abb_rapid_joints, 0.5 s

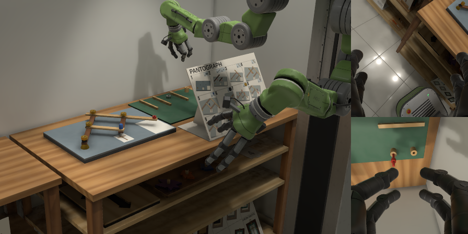R joints 80 26 49 28 15 -115 31, 83 -793 216, -37 -20 -91, 26 -96 10, 29, tips 19 -23 147, 18 23 147, -18 22 147, -18 -22 147. L joints 22 -29 80 63 84 -122 97, 523 192 264, 41 -55 -73, -52 -80 31, 126, tips 18 74 147, 18 -74 147, -18 -74 147, -18 74 147. Torso joints 737. Base. Camera 1173 1157 809, -44 -81 -38, -88 47 2
T_ROB_R: MoveAbsJ [80.2,26.3,48.9,27.6,14.9,-115.3,30.8], vmax, fine, tool0;
T_ROB_R: g_MoveTo 29.5;
T_ROB_R: Set_thumb [18.8,-22.6,146.7];
T_ROB_R: Set_index [18.4,22.9,146.5];
T_ROB_R: Set_middle [-18.4,22.4,146.7];
T_ROB_R: Set_ring [-18.4,-22.5,146.5];
T_ROB_L: MoveAbsJ [21.6,-28.6,80.5,63.4,84.2,-122.2,97.2], vmax, fine, tool0;
T_ROB_L: g_MoveTo 126.1;
T_ROB_L: Set_thumb [18.4,74.0,146.6];
T_ROB_L: Set_index [18.4,-74.1,146.5];
T_ROB_L: Set_middle [-18.4,-74.1,146.5];
T_ROB_L: Set_ring [-18.4,74.1,146.5];
Set_torso [737.0];
Set_base [0.0,0.0,0.0];

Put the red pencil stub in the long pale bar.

T_ROB_R: MoveAbsJ [87.2,18.8,44.7,34.4,5.2,-101.8,5.6], vmax, fine, tool0;
T_ROB_R: g_MoveTo 29.6;
T_ROB_R: Set_thumb [18.8,-22.8,146.8];
T_ROB_R: Set_index [18.4,22.6,146.6];
T_ROB_R: Set_middle [-18.4,22.7,146.8];
T_ROB_R: Set_ring [-18.4,-22.7,146.6];
T_ROB_L: MoveAbsJ [21.4,-28.6,80.4,63.4,84.1,-122.1,97.2], vmax, fine, tool0;
Set_base [0.1,0.0,0.0];
